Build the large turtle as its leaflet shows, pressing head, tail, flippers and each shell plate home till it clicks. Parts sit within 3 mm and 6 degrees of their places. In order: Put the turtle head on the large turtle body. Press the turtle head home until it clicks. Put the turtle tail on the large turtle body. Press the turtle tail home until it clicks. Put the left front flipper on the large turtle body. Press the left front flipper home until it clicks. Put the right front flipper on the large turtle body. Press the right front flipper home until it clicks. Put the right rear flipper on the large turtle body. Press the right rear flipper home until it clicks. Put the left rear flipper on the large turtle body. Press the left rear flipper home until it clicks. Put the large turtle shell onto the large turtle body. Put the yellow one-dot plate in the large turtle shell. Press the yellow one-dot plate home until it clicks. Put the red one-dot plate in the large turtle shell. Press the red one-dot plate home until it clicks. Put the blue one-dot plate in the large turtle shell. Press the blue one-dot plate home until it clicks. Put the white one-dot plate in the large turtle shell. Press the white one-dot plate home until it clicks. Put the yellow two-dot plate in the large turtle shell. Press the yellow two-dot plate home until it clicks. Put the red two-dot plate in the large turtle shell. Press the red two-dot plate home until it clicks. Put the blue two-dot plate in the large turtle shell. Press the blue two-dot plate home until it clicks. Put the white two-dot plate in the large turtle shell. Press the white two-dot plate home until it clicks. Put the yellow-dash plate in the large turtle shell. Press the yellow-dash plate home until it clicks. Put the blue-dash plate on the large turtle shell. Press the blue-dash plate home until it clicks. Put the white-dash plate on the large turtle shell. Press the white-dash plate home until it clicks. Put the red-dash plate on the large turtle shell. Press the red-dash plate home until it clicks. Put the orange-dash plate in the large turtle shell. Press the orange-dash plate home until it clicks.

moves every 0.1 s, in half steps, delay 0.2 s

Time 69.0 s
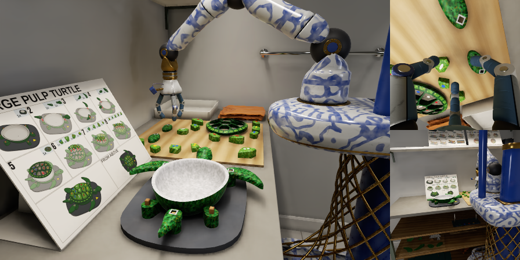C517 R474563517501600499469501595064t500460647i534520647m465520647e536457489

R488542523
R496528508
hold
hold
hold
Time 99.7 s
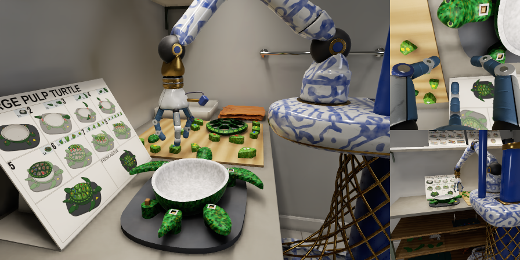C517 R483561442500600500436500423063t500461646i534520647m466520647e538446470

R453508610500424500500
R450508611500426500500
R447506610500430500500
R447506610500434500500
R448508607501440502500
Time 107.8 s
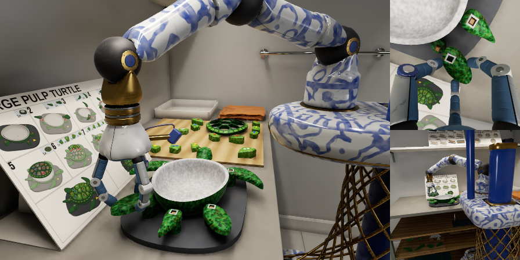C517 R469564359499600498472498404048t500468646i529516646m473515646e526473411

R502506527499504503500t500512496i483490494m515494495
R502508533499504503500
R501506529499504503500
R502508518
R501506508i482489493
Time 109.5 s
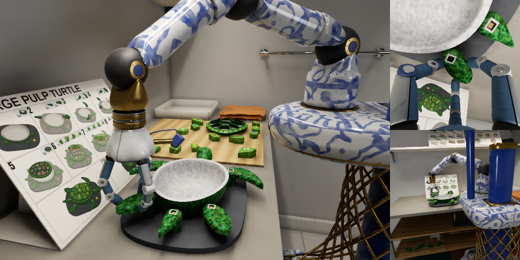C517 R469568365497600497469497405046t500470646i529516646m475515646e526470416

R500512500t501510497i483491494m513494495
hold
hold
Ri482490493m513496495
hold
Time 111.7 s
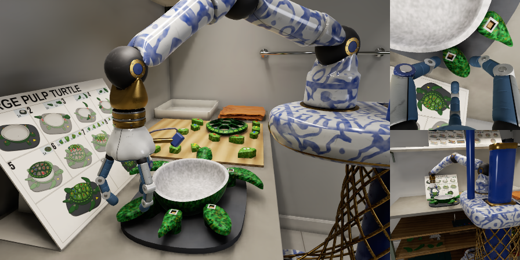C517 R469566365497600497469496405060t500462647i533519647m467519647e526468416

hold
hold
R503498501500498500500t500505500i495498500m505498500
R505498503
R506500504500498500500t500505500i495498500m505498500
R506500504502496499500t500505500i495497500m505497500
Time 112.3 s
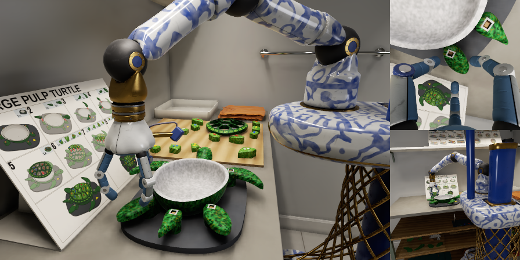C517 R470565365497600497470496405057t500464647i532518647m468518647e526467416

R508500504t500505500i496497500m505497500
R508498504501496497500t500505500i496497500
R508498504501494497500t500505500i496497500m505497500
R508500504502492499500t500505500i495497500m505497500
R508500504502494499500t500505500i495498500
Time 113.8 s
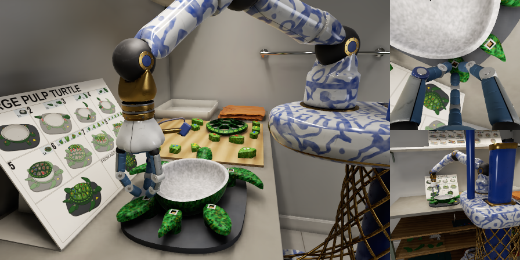C517 R475565368500600500481500402011t500486647i512507647m489507647e527464418

R501512502t500505500i495497500m505497500
R500518500t500505500i495497499m504497499
R500522500t500504498i494496497m506496497
R500524500t500507496i491495494m510494494
R501530502t500510495i487493493m513493493
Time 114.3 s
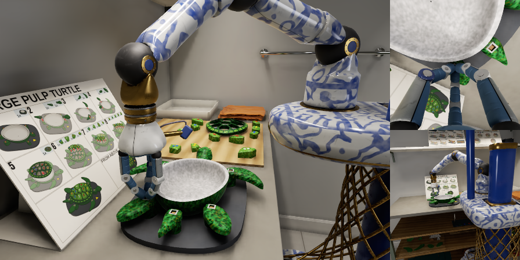C517 R475567368500600500482500402000t500492648i507504648m493504648e527465418

R501530502t500519489i476487483m524487483
R501526504t500521488i474487481m525486481
R501508502t500516491i480490487m520489486
R503488501t500511494i486493491m515492491
R503476501t500506497i491496495m509495495
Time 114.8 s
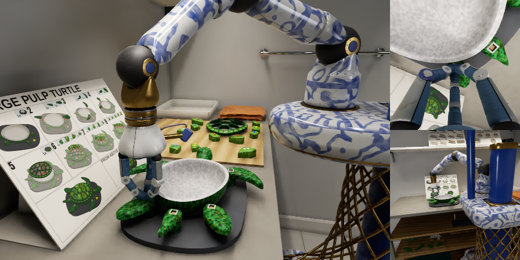C517 R475567368499600499482499402000t500493647i505502646m495503647e527466418

R503470501i491495495
R501482502t500508496i489494494m511494494
Ri488494493m512493493
Rt500510495i487493492m513492492
Rt500511494i486492491m514492491
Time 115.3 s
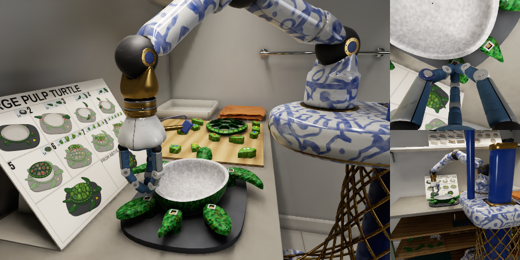C517 R475563368500600500482500402000t500493647i506503647m494503647e528463419

R500496500
R502480508t500501497i495498495m505497495
R508464518t500484500i514508500m486508500
R520464548t500473501i524514500m476514500
R530474579t500477501i526516501m474515501
R537488602t500482500m481511500
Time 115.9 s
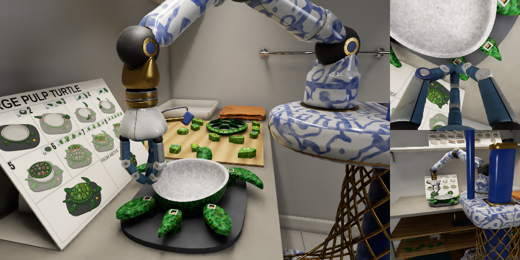C517 R477558373500600500482500402019t500480647i515508646m486508646e530457423

R543496612i509506500
R544502618501502497500i503502500m497502500
R544502618m499501500
R546502617
R546502617e535464569
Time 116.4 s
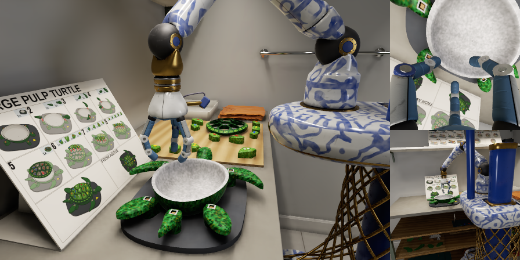C517 R487557401500600500482500402059t500463647i532519647m467519647e537442440

R546502617
R544504618499502498500
R543502614
R544502616
R544502616
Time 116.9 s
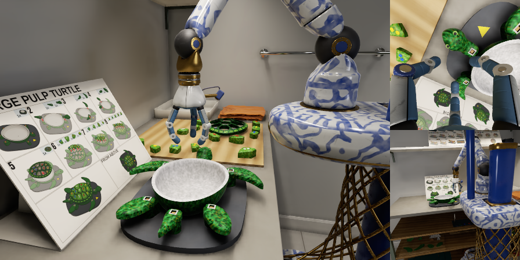C517 R499557432500600499481499402059t500462647i532519647m467519647e547434457

R546504617502502499500
R546504617
R546502616
R544502616
R544502616
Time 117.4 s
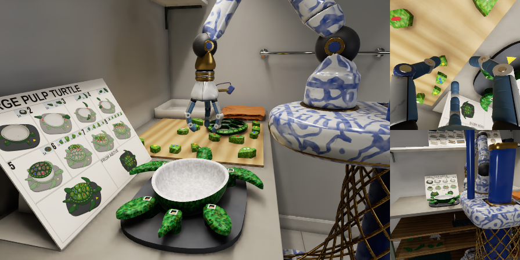C517 R510558463500600500480500402059t500462647i532519647m467519647e557430471

R544504616500502500500
R544504616
R544504618
R544502616
R544502616502502499500
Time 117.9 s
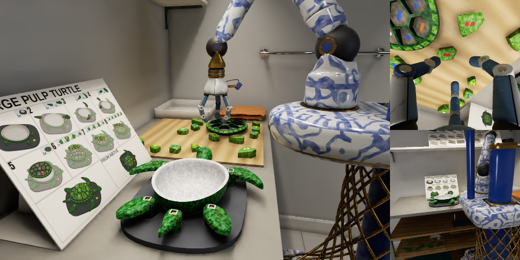C517 R521559493499600499479499402059t500462647i532519647m467519647e568431485

R543504614
R541506609
R537508595
R527516569
R515524541
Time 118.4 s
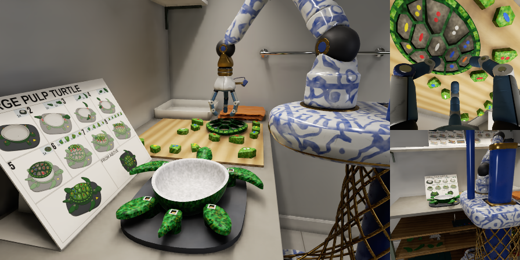C517 R532561522500600500478499402059t500462647i532519647m467519647e578436498

R506518517
hold
hold
hold
R498514501499502498500
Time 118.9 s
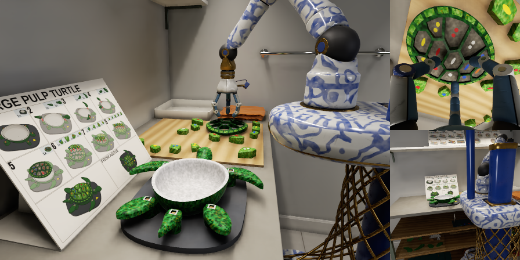C517 R534564528500600500478500402059t500462647i532519647m467519647e579439501

R499530503
R499538503500502500500
R501534502
R500520500
hold
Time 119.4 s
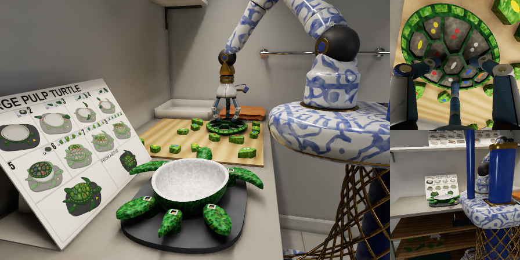C517 R534570528500600500477500403059t500462647i532519647m467519647e576443504

hold
hold
Rt500503500i497498500m503498500
Rt500509500i492496500m507496500
Rt500507500i495497500m505497500
Rt500504499i494497499m506497499
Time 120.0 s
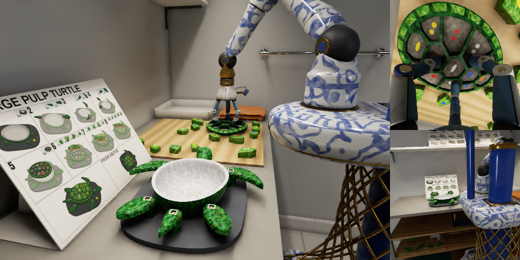C517 R534571528500600500477500403054t500465647i530517647m470517647e576444504

Rt500507497i490494496m510494496
Rt500511496i486492494m514492494
R500496500
R499478496i488493495m511494496
R498460488t500509497
R491454467
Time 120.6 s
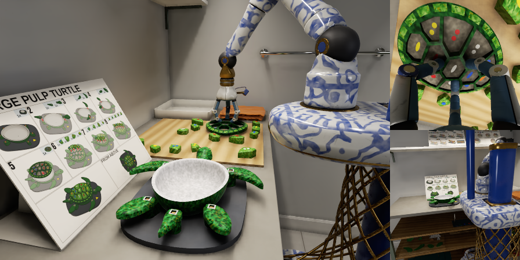C517 R534571528500600500477500403043t500470646i525515646m475514645e576443503

R486456444i489492496
R477466415
R471474396
R467482385
R468484382
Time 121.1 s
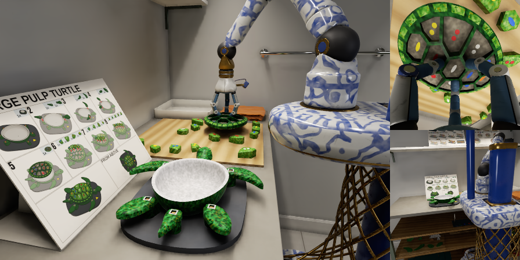C517 R530561514500600500477500403043t500470646i526515646m475514645e574433492

R468484382
R468484382498500501500
R468486382496500501500
R468486380
R466484383
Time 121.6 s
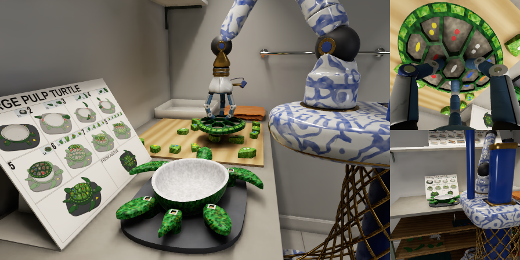C517 R522557483500600500477500403043t500470646i526515646m475515645e567427477

R468484380
R468486382
R466486381
R466486383
R466484381m510493496
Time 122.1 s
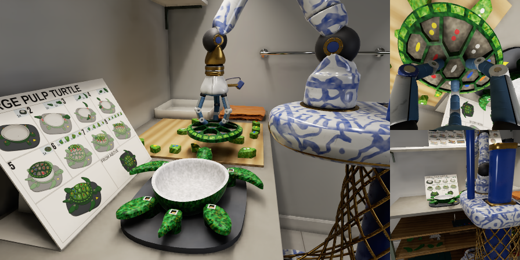C517 R514554452500600499477499403043t500470646i526515646m475515645e560426463

R468484382496500501500
R469486384e469514462
R471490392
R473496404
R480510433
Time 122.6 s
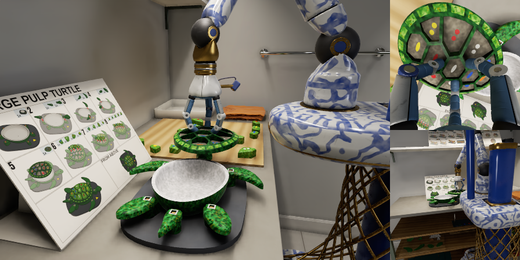C517 R506550421500600498477498403043t500470646i526515646m475514645e552428451

R490520463
R496516487
hold
hold
hold
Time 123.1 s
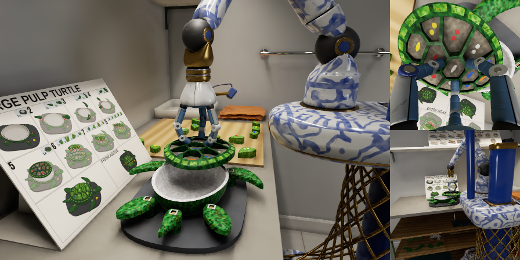C517 R502553408500600497477497403043t500470646i526515646m475514645e547432445

hold
R492502475
R485504446
R479508423502500499500
R477508415
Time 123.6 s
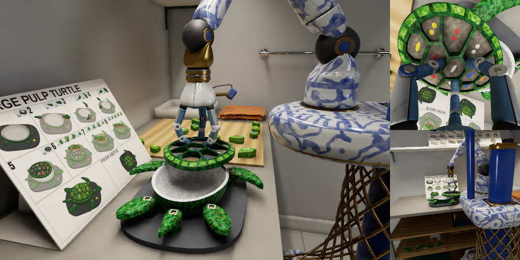C517 R501554405499600497477497403043t500470646i526515646m475514645e545434443

R480508426
R487506445
R493504471
R496504489
R500508500
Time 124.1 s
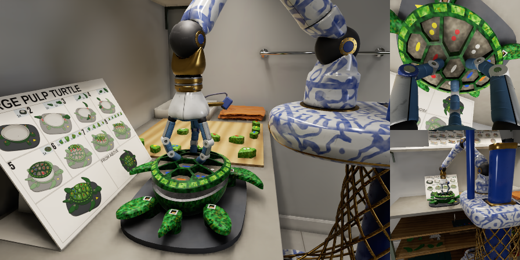C517 R497556387500600498477498403043t500470646i526515646m475514645e539440433

R501508502
R500510500
R500510500
hold
hold
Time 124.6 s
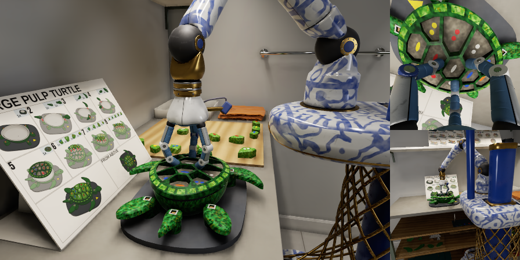C517 R497559387500600498477498403043t500470646i526515646m475514645e538442432

R501500502
hold
Rt500507498i491494496m507494497
Rt500502499i497498499m503498499
Rt500499500i501500500m499500500
Rt500498500i501500500m499501500
Rt500498500i502501500m498501500
Rt500497500i502501500m498501500
Rt500496500i503501500m497501500
Ri502501500m498501500
R500496500t500497500
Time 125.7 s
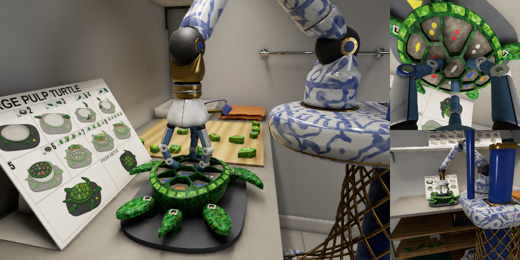C517 R497559387500600498477498403049t500467646i528517646m472516646e538442432

R497482505
R495468512t500500501i501501500m499501500
R487466532500508500500m498501500
R479474553500520500500i501501500
R468486578498538501500m498501501
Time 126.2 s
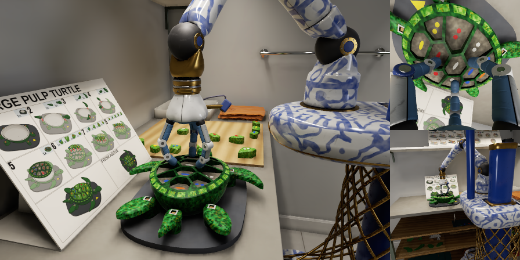C517 R496555389499600498476498403054t500464646i530518646m471517646e540439435

R464496596496552501500t500499500i501500500
R457500607496566501500
R455502609496574501500
R457504607496578501500
R460504603496578501500
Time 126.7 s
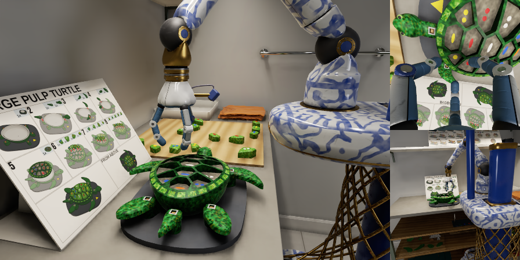C517 R486552411498600496438495422057t500464647i531518646m468518647e541437445

R461504601494578502500
R461504601494578502500
R460504603494578500500
R459504601492574501500
R463506594492566501500
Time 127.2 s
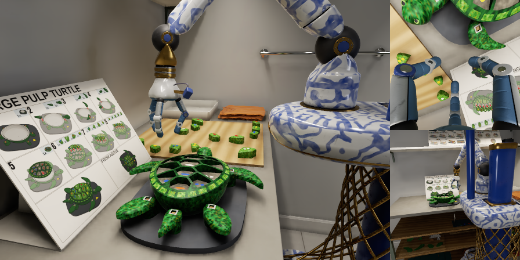C517 R475554438493600494402492482057t500463647i531518646m468518647e540439454

R469508579494554500500
R474516561496544499500
R479528547498534501500
R488546533498530501500
R493560523498530501500
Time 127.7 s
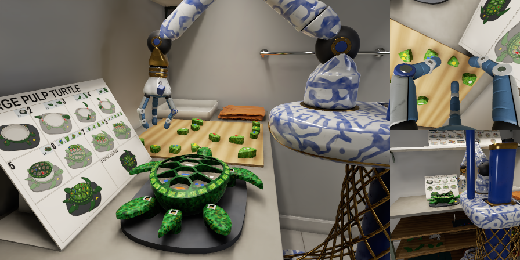C517 R466556459491599491406494533057t500463647i531518646m468518647e536445461

R495560512498522501500
R499554503498512501500
R500532500
hold
hold
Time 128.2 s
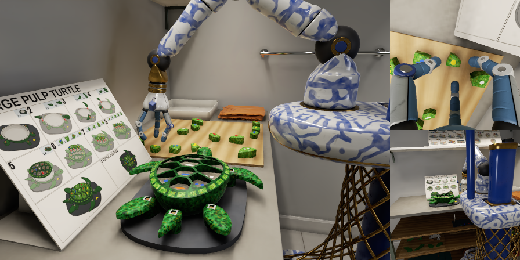C517 R465571463489599491414495550057t500463647i531518646m468518647e531453462

hold
hold
R501506497500496500500t500503500i498499500m503498500
R501516496500490500500t500509500i493496500m508496500
R499522496500490500500t500502500i498499500m503499500
R499522498500492500500t500505499i493496499m507496498
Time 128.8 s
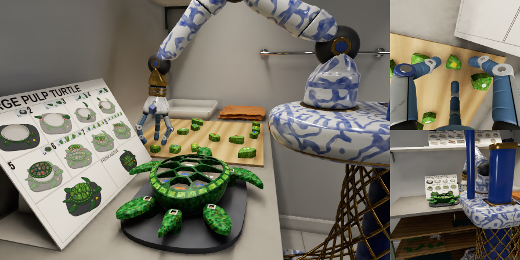C517 R465572463489599491413495549055t500465647i531518646m469518647e530454462

R499520498t500503500i498499500m503498500
R502518499t500505500i496498500m504497500
Rt500504501i497499501
R500502500t500503499i495497499m504497499
Rt500501500i499499500m501500500
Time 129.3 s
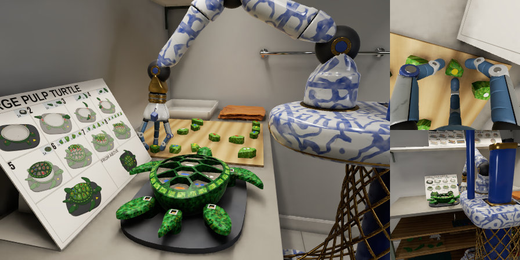C517 R465577462490599491411495545040t500472647i525514646m476514647e528458463

Ri499500500
Rt500502501i499499501m501500501
Rt500508500i494496500m506496500
Rt500505500i497498500m503498500
Rt500505498i494497497m506496497
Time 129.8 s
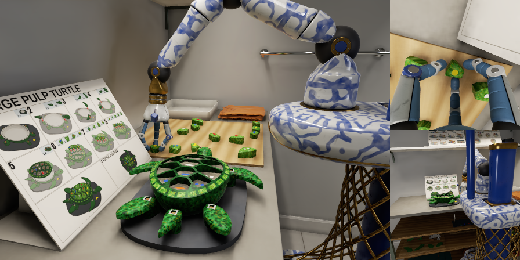C517 R465577462490599491411495545032t500476647i521512647m479512647e528458463

Rt500502500i498499500m502499500
Rt500504500i497498500m504498500
Rt500501500i499500500m501500500
Rt500504498i494497497m506497497
R502496499t500505497i492496496m507496496
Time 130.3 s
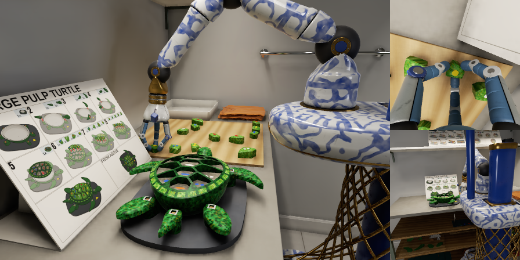C517 R465577462490599491411495545024t500481647i518510647m483510647e528458463

R500474500t500506497i492495496m508495496
R500450500500494500500t500506498
R502434499502476499500i493496497
R501432496506458500500
R503440489506450500500
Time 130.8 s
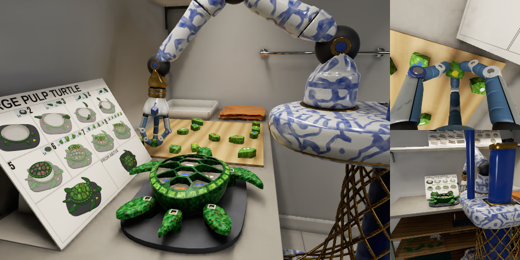C517 R465569462490599490408495538022t500482646i517509645m483509646e532452463

R509450476506448498500
R516462463506444498500
R518470452506438498500e515480493
R522478445506428498500e511484494
R523486442505424496500e508488491
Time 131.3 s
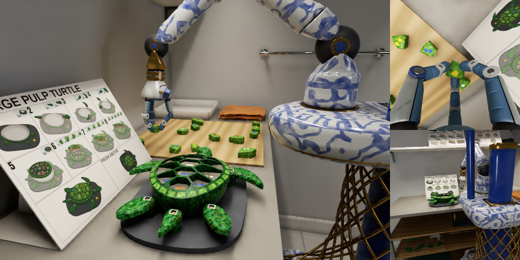C517 R468556455495600493401494489022t500482646i517509646m483509646e536445461

R527490441505422496500
R525492439505422496500
R525494439503420495500
R525496439500420494500
R525494441500422494500
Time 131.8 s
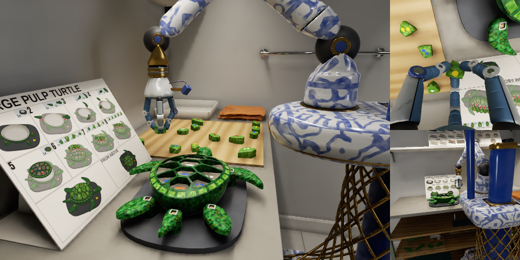C517 R475554440501600496431498427022t500482646i517509646m483509646e537443458

R525494441498422494500
R526494439498420494500
R526494437498422494500
R528492432496422493500
R529494428495424491500
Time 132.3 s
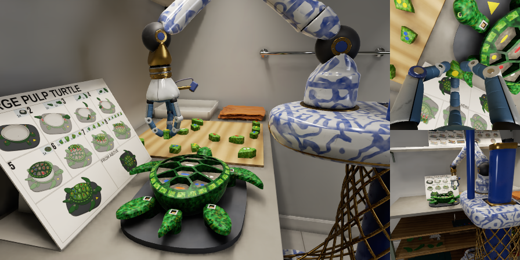C517 R482552424508600500496500400022t500482646i517509646m483509646e536444455

R531496427495430491500
R529502428494440494500
R523514446497462497500
R514524470497486499500
R506518487
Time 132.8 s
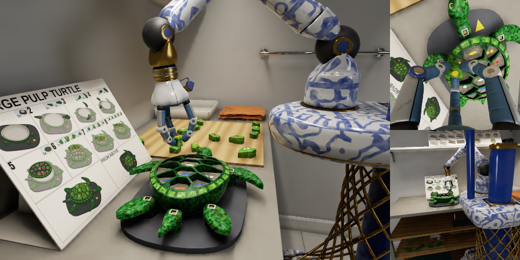C517 R490553406513599502550495413022t500482646i517509646m483509646e533447450

R503506495500500500500
hold
hold
R498502507500500506500
R499504509501498510500
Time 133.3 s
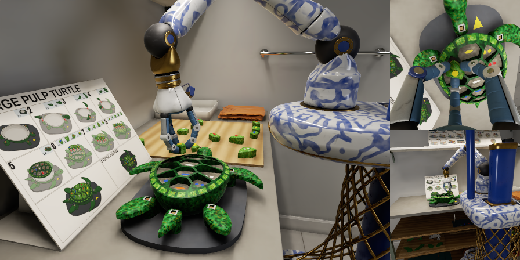C517 R490555405513599502551495414022t500482646i517509646m483509646e532448449

R500508506501498508500
R501512502
R501512497i492497498m508496497
R503506495
hold
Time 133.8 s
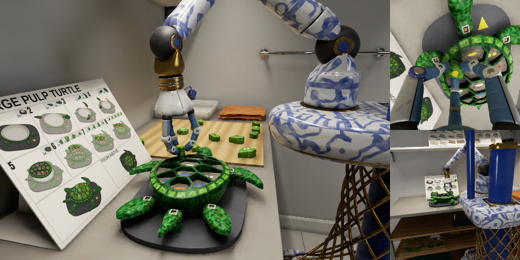C517 R490557406508600503552498415022t500482646i517509646m483509646e533447449

R502500499
hold
R500500500
Rt500504498i494497497m507497497
Rt500501499i498499499m502499499
Rt500499500i501500500m499500500
Rt500499500i501501500m499501500
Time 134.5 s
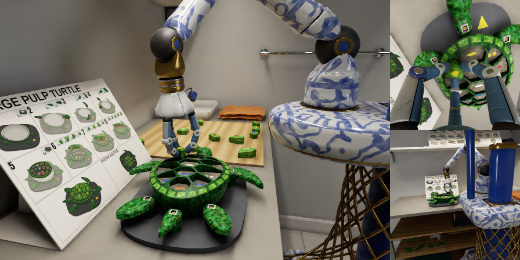C517 R490558405508600503552498415022t500482646i517510646m483510646e533447448

Rt500498500i502501500m498501500
Rt500497500i502501500m498501500
Ri502501500m498501500
Rt500497500i502501500
R500498500
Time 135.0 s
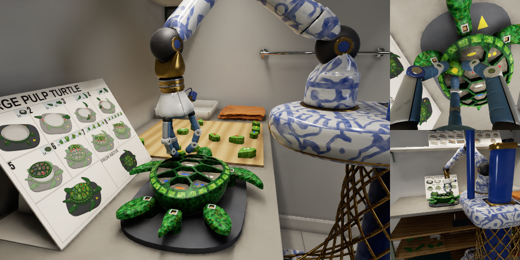C517 R490558405508600503552498415029t500478646i519512647m480511646e533447448

R500490500
R500484500
R500486500
hold
hold
hold
